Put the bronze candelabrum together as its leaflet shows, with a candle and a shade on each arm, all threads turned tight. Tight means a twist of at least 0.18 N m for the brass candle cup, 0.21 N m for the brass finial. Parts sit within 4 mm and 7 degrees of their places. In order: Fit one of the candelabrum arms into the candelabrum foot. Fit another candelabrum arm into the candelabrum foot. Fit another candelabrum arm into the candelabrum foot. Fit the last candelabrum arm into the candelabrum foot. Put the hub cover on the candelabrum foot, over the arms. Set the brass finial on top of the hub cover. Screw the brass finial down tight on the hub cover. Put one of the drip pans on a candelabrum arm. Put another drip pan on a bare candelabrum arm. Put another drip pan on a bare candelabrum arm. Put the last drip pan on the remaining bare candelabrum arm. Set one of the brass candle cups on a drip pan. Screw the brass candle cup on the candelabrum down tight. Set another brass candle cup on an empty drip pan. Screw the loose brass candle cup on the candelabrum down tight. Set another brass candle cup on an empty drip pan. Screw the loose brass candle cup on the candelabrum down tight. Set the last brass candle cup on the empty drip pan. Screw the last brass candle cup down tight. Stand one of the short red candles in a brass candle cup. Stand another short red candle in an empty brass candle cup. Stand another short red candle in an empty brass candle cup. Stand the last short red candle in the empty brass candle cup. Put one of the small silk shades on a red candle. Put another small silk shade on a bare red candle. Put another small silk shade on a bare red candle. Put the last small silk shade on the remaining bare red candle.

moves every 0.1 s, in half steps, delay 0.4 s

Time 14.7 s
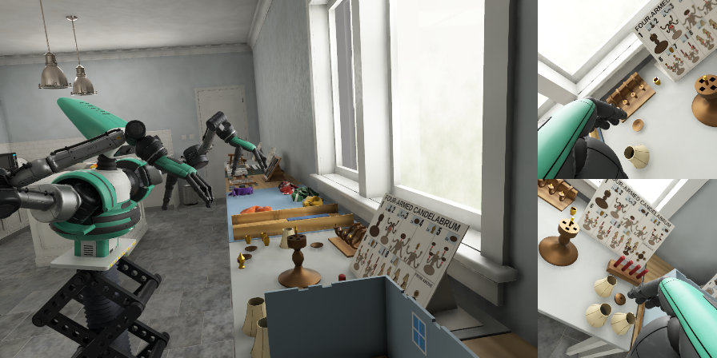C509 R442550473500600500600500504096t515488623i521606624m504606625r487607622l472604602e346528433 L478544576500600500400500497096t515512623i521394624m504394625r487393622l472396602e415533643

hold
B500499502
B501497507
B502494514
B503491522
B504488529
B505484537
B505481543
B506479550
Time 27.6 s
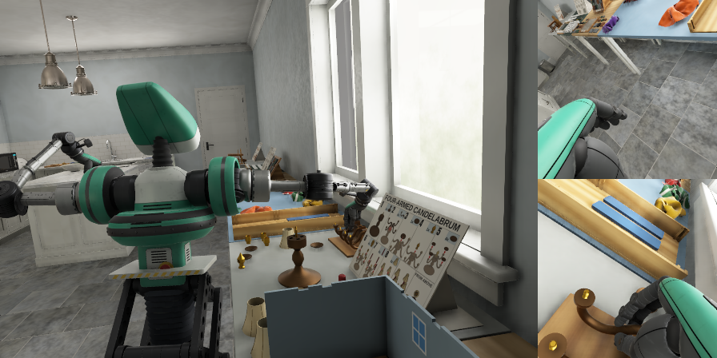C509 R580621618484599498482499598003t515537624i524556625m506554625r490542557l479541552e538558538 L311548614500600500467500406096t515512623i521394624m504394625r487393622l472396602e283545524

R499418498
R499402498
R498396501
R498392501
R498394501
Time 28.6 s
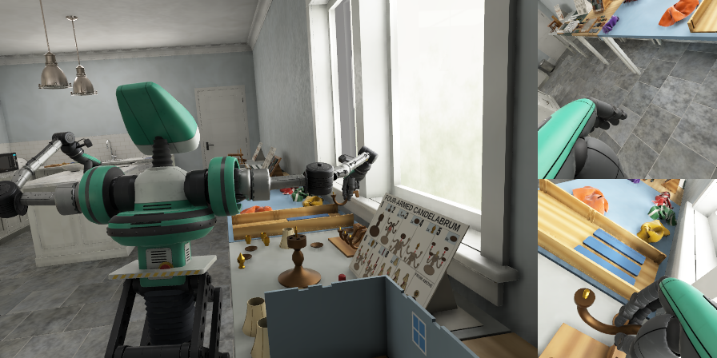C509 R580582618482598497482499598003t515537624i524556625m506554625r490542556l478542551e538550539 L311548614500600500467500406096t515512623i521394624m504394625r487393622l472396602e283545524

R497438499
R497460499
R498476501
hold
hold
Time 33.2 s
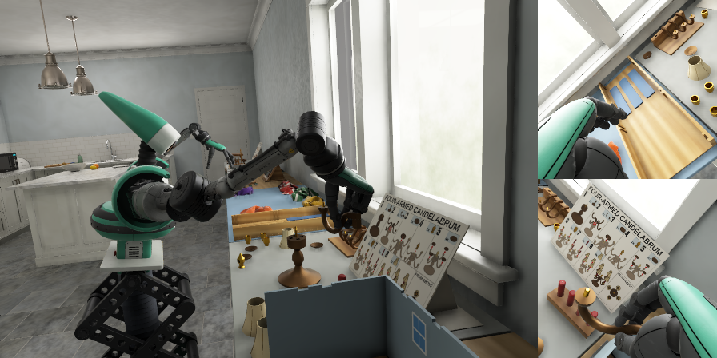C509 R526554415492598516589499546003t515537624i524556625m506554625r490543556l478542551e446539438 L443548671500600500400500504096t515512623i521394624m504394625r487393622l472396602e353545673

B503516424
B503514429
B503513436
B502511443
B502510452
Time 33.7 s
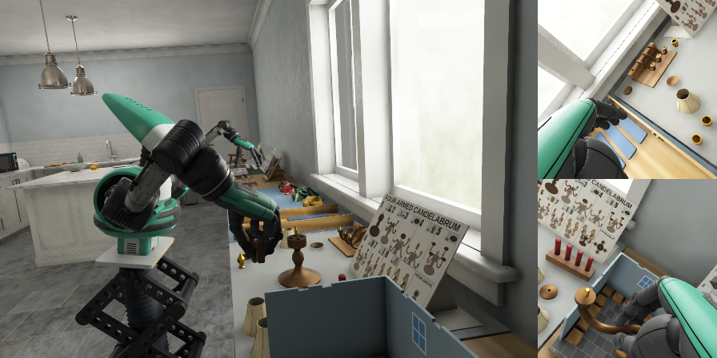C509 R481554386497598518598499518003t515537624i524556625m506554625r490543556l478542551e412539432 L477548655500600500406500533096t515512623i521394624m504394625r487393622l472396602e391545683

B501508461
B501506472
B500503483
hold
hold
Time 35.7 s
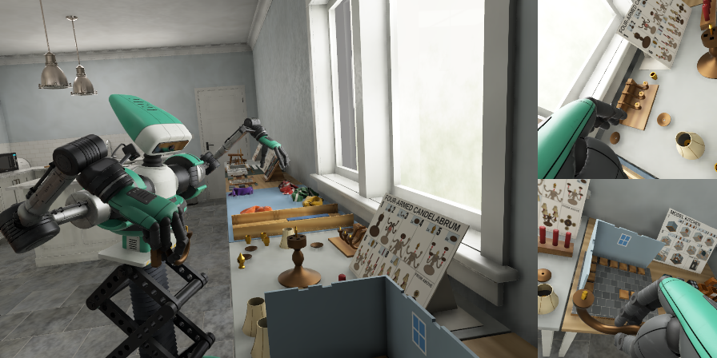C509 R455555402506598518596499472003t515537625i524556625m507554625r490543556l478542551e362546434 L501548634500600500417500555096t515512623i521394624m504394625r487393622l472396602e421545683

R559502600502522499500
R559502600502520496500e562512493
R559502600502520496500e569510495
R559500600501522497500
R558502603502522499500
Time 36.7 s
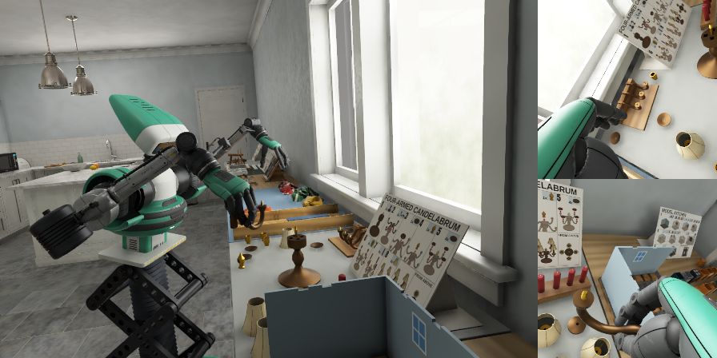C509 R485557455516598515578497438003t515537625i524556625m507554625r490543556l478542551e391552434 L501548634500600500417500555096t515512623i521394624m504394625r487393622l472396602e421545683

R556516600501526497500e603492562
R556524600499520498500e589484563
R555536595499516498500e579482565
R553542592501516497500e566478564
R552548590501518497500e563484571
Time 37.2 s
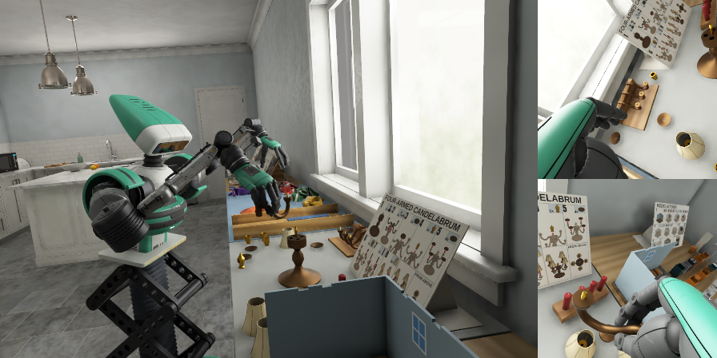C509 R500559481521597511562496422003t515537625i524556625m507554625r490543556l478542551e419552446 L501548634500600500417500555096t515512623i521394624m504394625r487393622l472396602e421545683

R551550589501520497500e563494581
R549554590501522497500t502511496i498493497e562508591
R549552590501520497500e555502598
R550552587501520497500e548496602
R548546584499520496500e540498608
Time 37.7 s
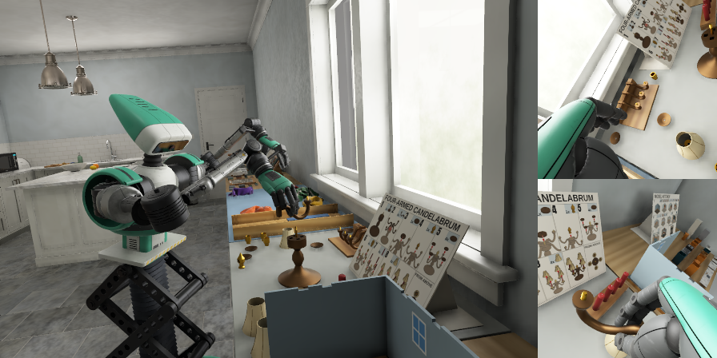C509 R514570505523597507549495413003t515537625i524556625m507554625r490543556l478542551e437548464 L501548634500600500417500555096t515512623i521394624m504394625r487393622l472396602e421545683

R538544573499520498500e529504606
R531534558501516497500e519494591
R524534540501510497500e510498566
R514536525
R508532512
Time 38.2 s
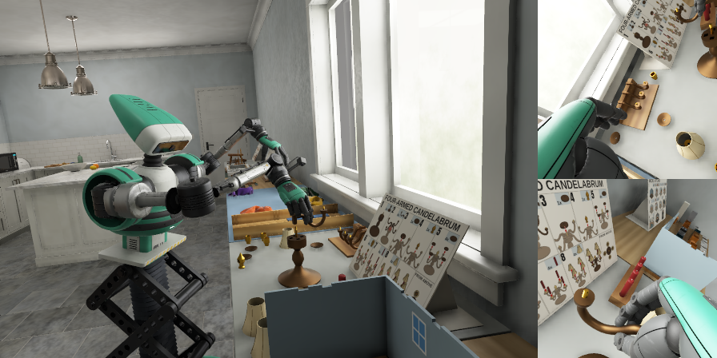C509 R527584528526597502531494405003t515537624i523556625m507554625r490543556l478542551e448548492 L501548634500600500417500555096t515512623i521394624m504394625r487393622l472396602e421545683

R502528503
R500516500
hold
hold
hold
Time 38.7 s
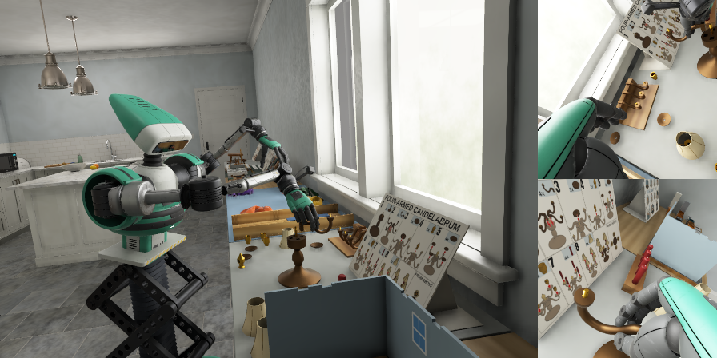C509 R531593536527596501525494403003t515537624i523556625m507554625r490543556l478542551e449550502 L501548634500600500417500555096t515512623i521394624m504394625r487393622l472396602e421545683

hold
R499498498
hold
R499496498
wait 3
R497502499
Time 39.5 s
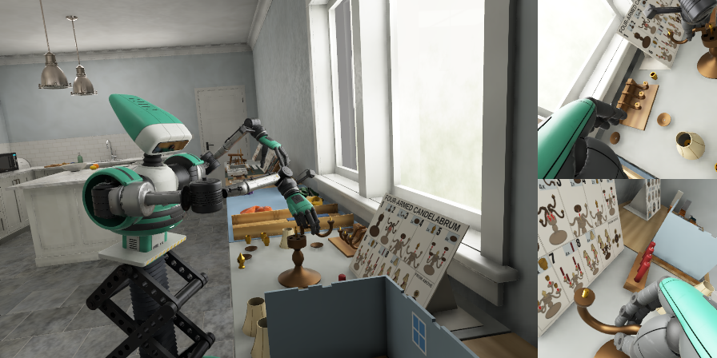C509 R531594535527596501525494403003t515537624i523556625m507554625r490543556l478542551e449551501 L501548634500600500417500555096t515512623i521394624m504394625r487393622l472396602e421545683

R496504501498502501500
R496506501
R498506501
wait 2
Rt500511496i499493498
hold
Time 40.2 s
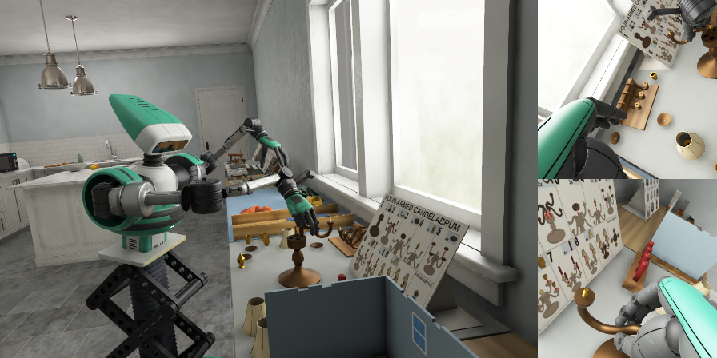C509 R531595535526597500524493403003t515537624i523556625m507554625r490543556l478542551e449551502 L501548634500600500417500555096t515512623i521394624m504394625r487393622l472396602e421545683

hold
hold
R498500501
R498502501502498499500
R498504501
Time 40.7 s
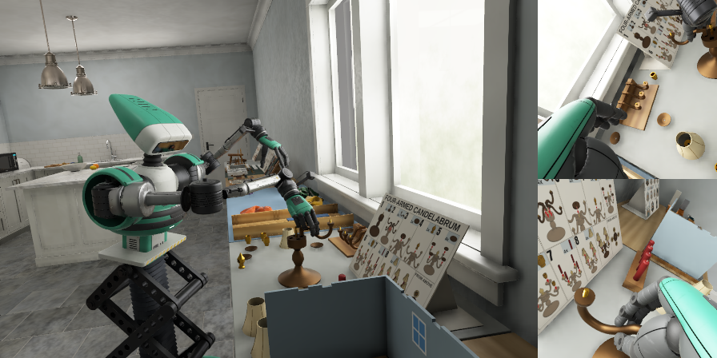C509 R531596535526597500525493403003t515537624i524556626m507554625r490543556l478542551e449552502 L501548634500600500417500555096t515512623i521394624m504394625r487393622l472396602e421545683

R499504498
R499504498
R500504500
R498504501
R498504501
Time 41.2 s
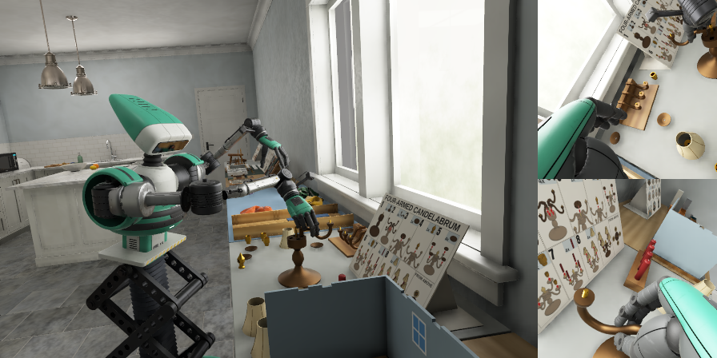C509 R531597536527596501525494403003t515537624i524556626m507554625r490543556l478542551e449552501 L501548634500600500417500555096t515512623i521394624m504394625r487393622l472396602e421545683

R500502500499500498500
hold
R498498501
hold
hold
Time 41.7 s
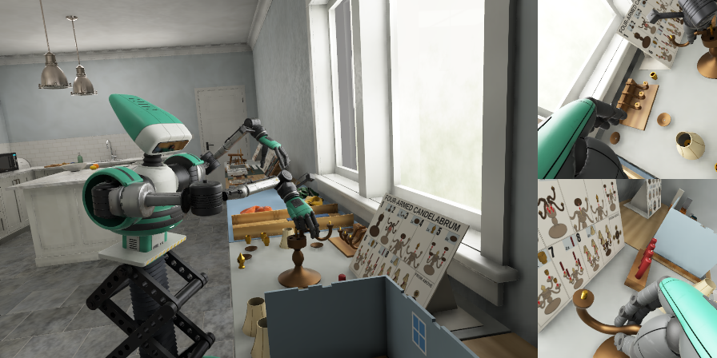C509 R531598536527596501525494403003t515537624i524556626m507554625r490543556l478542551e449553501 L501548634500600500417500555096t515512623i521394624m504394625r487393622l472396602e421545683

R499500498501502502500
R499504498502504503500
R497508499
R498510501
R498510501
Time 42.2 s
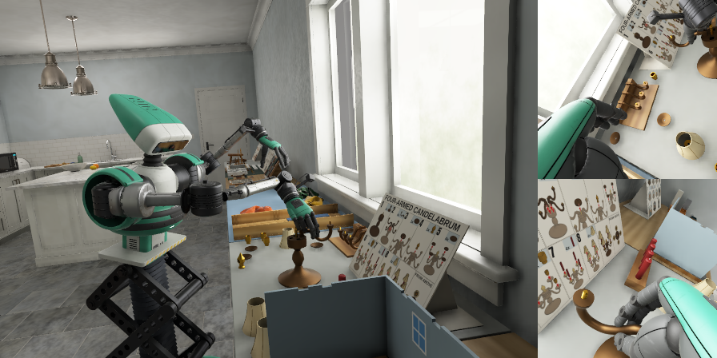C509 R531598536527596500525493404003t515537624i524556626m507554625r490543556l478542551e449553501 L501548634500600500417500555096t515512623i521394624m504394625r487393622l472396602e421545683

R498508501
R498504501
hold
hold
Rt501508498i499495498
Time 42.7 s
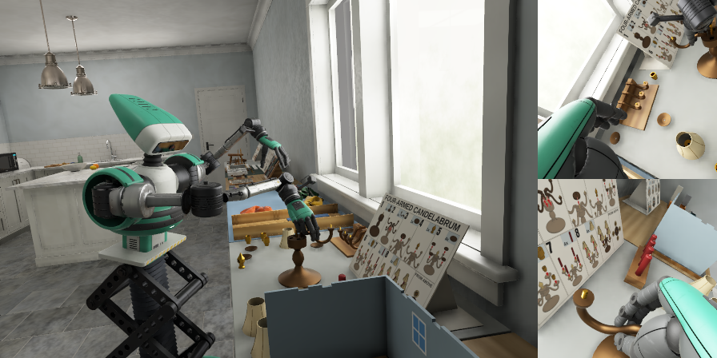C509 R531601535525597501524494403003t515537624i524556626m507554625r490543556l478542551e449554502 L501548634500600500417500555096t515512623i521394624m504394625r487393622l472396602e421545683

Rt500503499i499498499m500499499
Rt500499500i500501500m500501500
Rt500499500i500501500m500502500
Rt500498500i500502500m500502500
Rt500498500i500502500m500502500
R498500501t500495500i500506500m500507500r500499501l500499501
Rt500492500i500509500m500512500r500499502l500499502
Rm500509500r500498506l500498507
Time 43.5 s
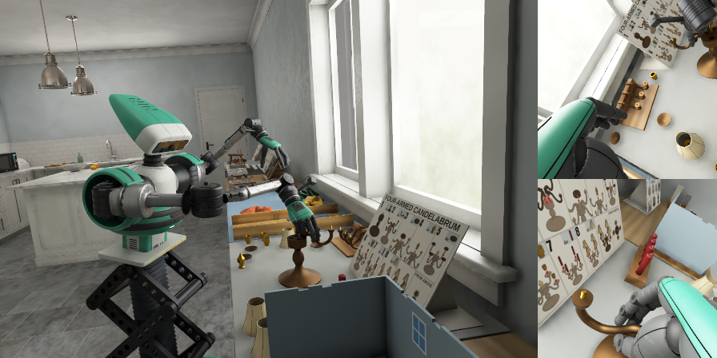C509 R531601535525597501524494403007t515535624i524558626m507556626r490543556l478542551e449554502 L501548634500600500417500555096t515512623i521394624m504394625r487393622l472396602e421545683

Rl500498505
Rr500499509l501499505
Rr500499508l501499503
R499500498r500499507l500500502
R501486497r500500506l500500502
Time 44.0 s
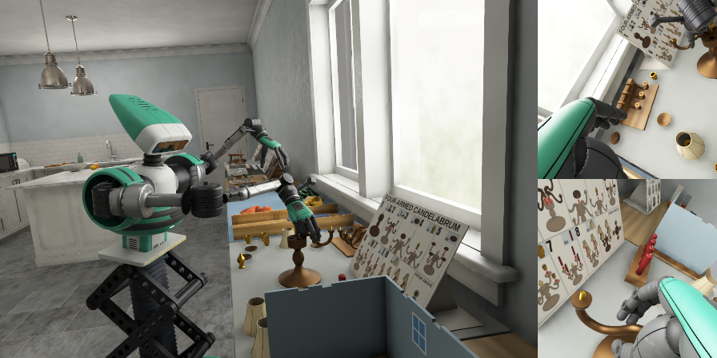C509 R531601536525597501524494403025t515527624i524567626m507567626r490541560l478540555e449554502 L501548634500600500417500555096t515512623i521394624m504394625r487393622l472396602e421545683

R501470497r500501504
R501456497r500501499
R498452501r500501497e501472497
R498446501l500500499e502466499
R500446500r500500498e500462500
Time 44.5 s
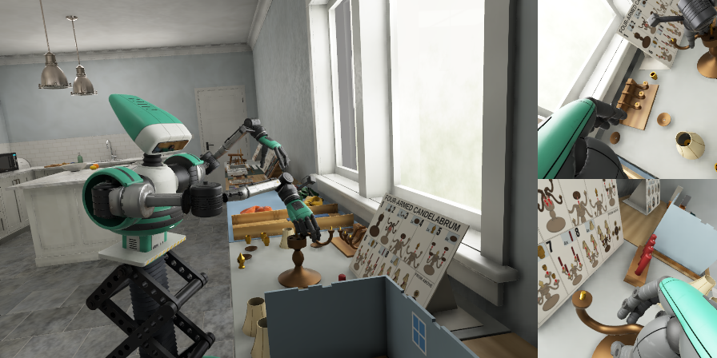C509 R531599536525597501524494403027t515526624i524568626m507568626r490539570l479539560e449553502 L501548634500600500417500555096t515512623i521394624m504394625r487393622l472396602e421545683

R502456499e499468503
R500472500e498476504
R498486501e498488501
Re500494500
hold
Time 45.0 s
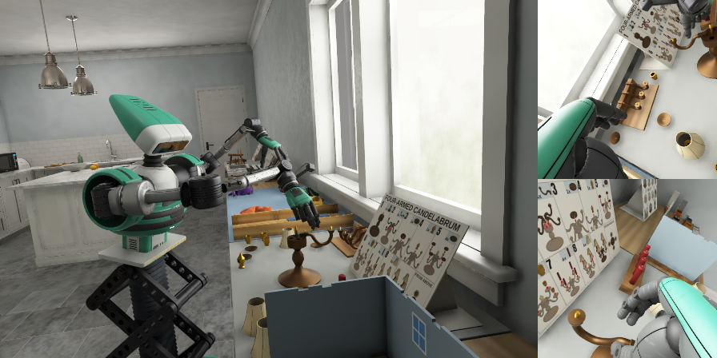C509 R531586535526597501524494403027t515526624i524568626m507568626r490540567l479539559e449545502 L501548634500600500417500555096t515512623i521394624m504394625r487393622l472396602e421545683

hold
B500500499
B503502490
B508506473
R503502498 B513509455
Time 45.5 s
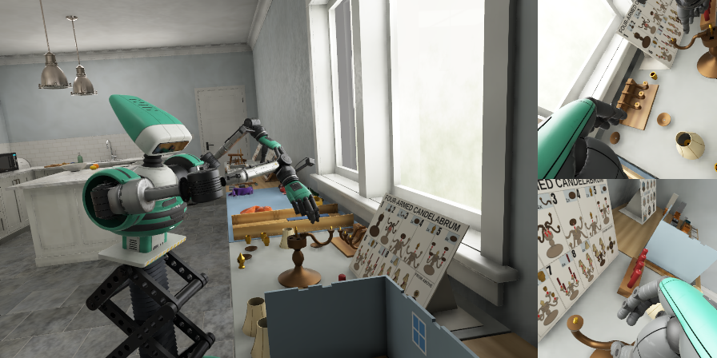C509 R531584536526597501524494403027t515526624i524568626m507568626r490540567l479539559e449543502 L501548634500600500417500555096t515512623i521394624m504394625r487393622l472396602e421545683

B517511442
B519512437
B518512439
B515510449
B510507464
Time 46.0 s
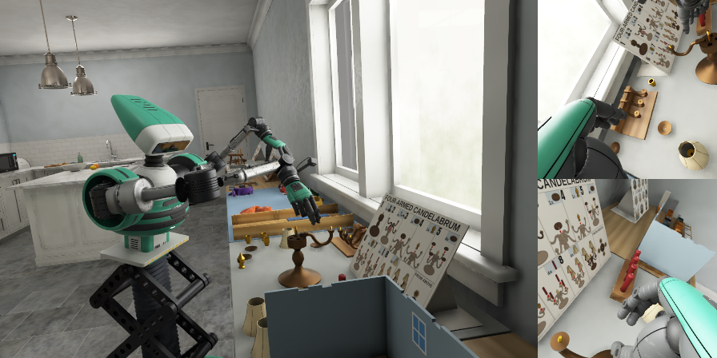C509 R531583524526597498515494401027t515526624i524568626m507568626r490540567l479539559e447543496 L511548624500600500422500563096t515512623i521394624m504394625r487393622l472396602e440545679

B504504483
hold
hold
hold
hold
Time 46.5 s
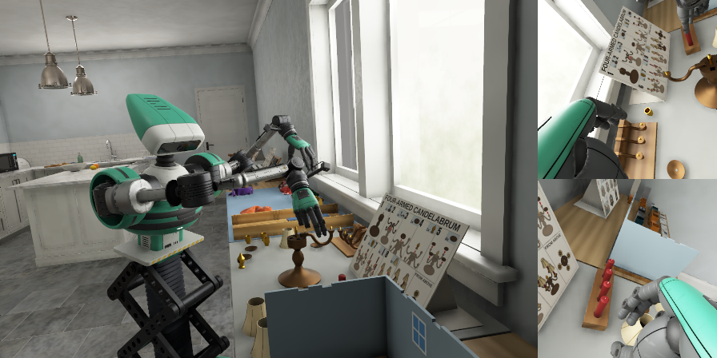C509 R532584499525597494497495400027t515526624i524568626m507568626r490540567l479539559e444543488 L530548602500600500435500576096t515512623i521394624m504394625r487393622l472396602e465545671

hold
hold
hold
hold
hold
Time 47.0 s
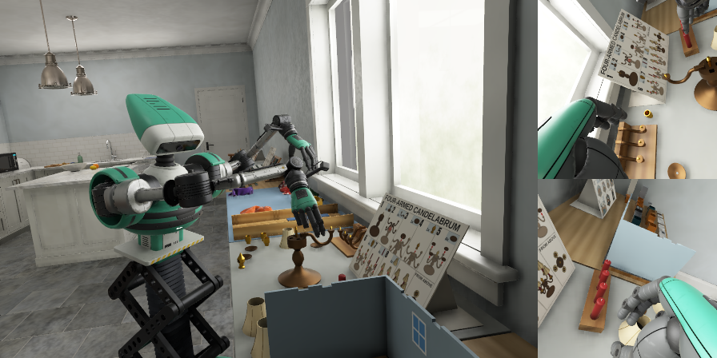C509 R531584499525597494497494400027t515526624i524568626m507568626r490540567l479539559e444543489 L529548602500600500435500576096t515512623i521394624m504394625r487393622l472396602e465545671

hold
R500504500e502512499 L500504500
R500518500e505546497 L502516499e494502502
R500538500501500502500e510580493 L502534499501500502500e487508502
R502554499e514602493 L503550498e484518501
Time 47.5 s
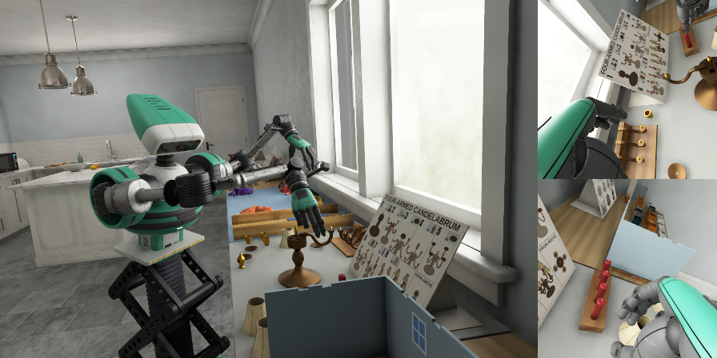C509 R531584499525597494497494400027t515526624i524568626m507568626r490540567l479539559e444543489 L529548602500600500435500576096t515512623i521394624m504394625r487393622l472396602e465545671

R503564498e514612493 L503560498e481526500
R502554499500500500500e513600494 L503552498e483528499
R498542501e512570490 L500542500e491530497
R498536501e512540482 L498536501e492532496
R500534500e512524475 L497536502e491532494
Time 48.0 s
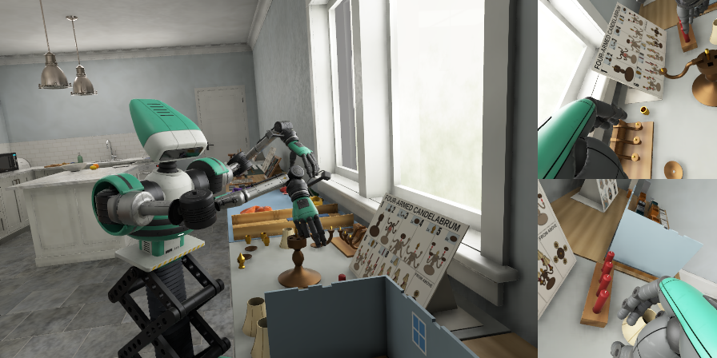C509 R532594499524597495497495400027t515526624i524568626m507568626r490540567l479539559e446563487 L530558602499600501435499576096t515512623i521394624m504394625r487393622l472396602e462549671

R500536500e513518472 L497538502e489536495
R499528498e513516472 L497532502e493538493
R497512499499500498500e510510479 L497514502499500498500e496532493
R497496502e505502489 L494500502
Re502494499
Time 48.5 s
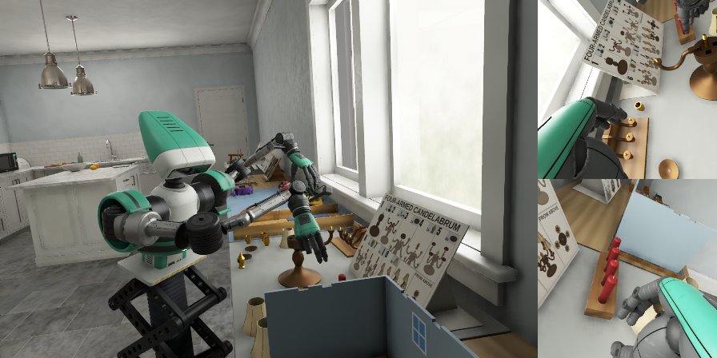C509 R532606499524597494497495400027t515526624i524568626m507568626r490540567l479539559e450575482 L530569602499600501435499576096t515512623i521394624m504394625r487393622l472396602e459557670

hold
hold
hold
L502502499
Li501500500r500507501l500501501
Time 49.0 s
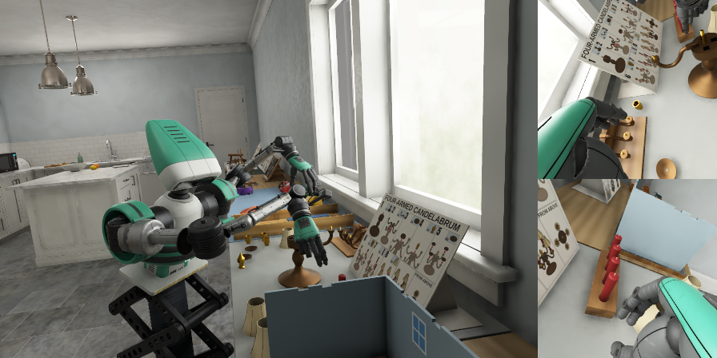C509 R531606499525597494497494400027t515526624i524568626m507568626r490540567l479539559e451576480 L529571602500600500435500576096t515512623i521394624m504394625r487393622l472396602e458561669

Li502500500m501500500r500533498l502518507
L500500500m502500500r502561474l505549500
Li502500500r502553453l507562474
Lr504528453l505541452
Lr502506474l503514463
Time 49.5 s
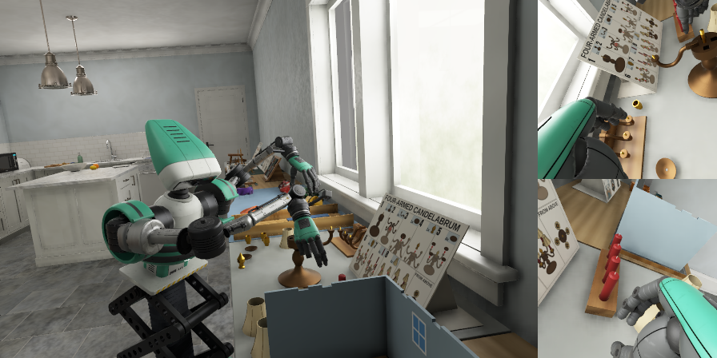C509 R531606499525597494497494400027t515526624i524568626m507568626r490540567l479539559e451576480 L529571602500600500435500576096t515512623i522395624m504394625r487407623l472401605e458561669

Lr500501492l500498483
Lr500499495l500499494
R494498494500498500500 L506504498500502500500t500499500i500503501
R482490483500494500500e486486468 L519514492498504501500t500494502i500505502m500503501r500500497
R466482467501490502500e472468442 L532522486498508501500t500499500i500504501m500502500r500500499
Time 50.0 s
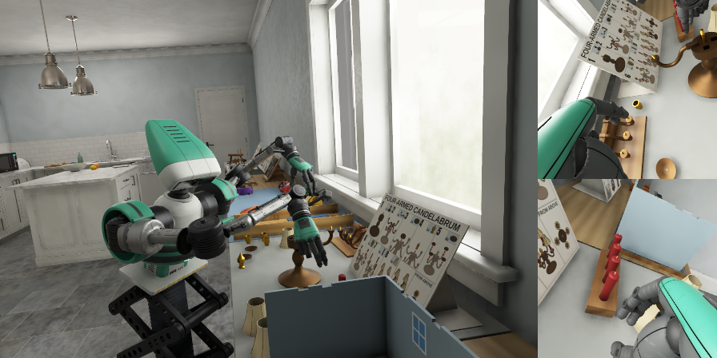C509 R531607499525597494497494400027t515526624i524568626m507568626r490540567l479539559e451576480 L529571602500600500435500576096t515512623i524395624m506394625r490461570l479461563e458561669

R451472451501484504500e453448421 L538526485499510503500t500496501i500503500m500504500
R437466441501478504500e436436410 L541528485499512503500t500495500i500501499m500504499
R430460434502476506500e420428411 L541528485498510501500m500504500
R425460430502476506500e406424418 L541528485498510501500t500495500i500497498m500505500
R423458431502474506500e397434427 L541528485498510501500t500497500i500496498m500505500
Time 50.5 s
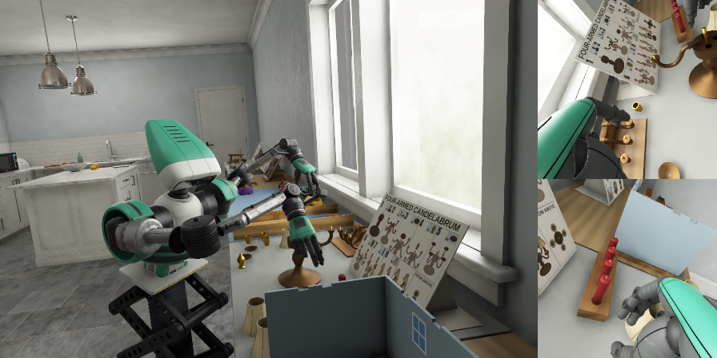C509 R525603493524597496505494400027t515526624i524568626m507568626r490540567l479539559e446570469 L535575600499600499439500579094t515509624i524402627m506397626r490460566l478461560e464563668

R423460431500474507500e396464432 L541528485498510501500t500495500i500494498m500505500
R425458430500474507500e398488440 L541528485498510501500i500491498m500505500
R425458430500474507500e397502445 L539528484499512503500t500492501i500496499r500500499
R425458430500474507500e395504457 L539528484499512503500t500498500i501495499r499500500
R425460430499474506500e395512464 L541528485498510501500t500496500i501502499m501505500r500500501
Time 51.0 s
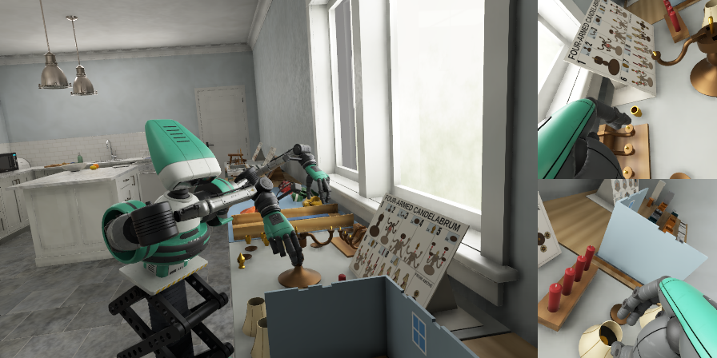C509 R506593476520598501527495404027t515526624i524568626m507568626r490540567l479539559e421555448 L546582596496600498446500584081t515501624i523404627m506404625r490460566l478461560e474567664

R425460430499476506500e396514473 L541528485498510501500t500497500i500508499
R425460430499476506500e396518480 L541528485498510501500t500496500i500510499m500505500
R423458431499474506500e402516490 L541526485498510501500t500496500i500510500m500505500
R423460431499474506500e410518497 L541528485499510503500i500511500m500505500r500500499
R425458430499474506500 L542526484501510502500t500497500i500505500m500505500
